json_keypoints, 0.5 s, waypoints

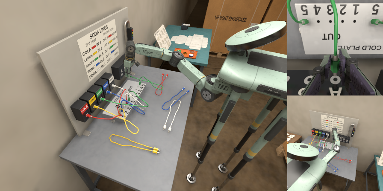R 863 119 203, 15 3 -99, -20 98 0, 17. Base. Camera 170 938 915, 41 -62 -66, -84 -55 -1
{"arm": {"points": [845.5, 114.6, 322.0, 867.0, 100.6, 203.3, 859.5, 136.5, 203.4]}, "base": [0.0, 0.0, 0.000]}

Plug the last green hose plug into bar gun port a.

{"arm": {"points": [853.1, 115.5, 321.9, 873.0, 110.0, 203.3, 868.5, 129.8, 203.4]}, "base": [0.0, 0.1, 0.000]}
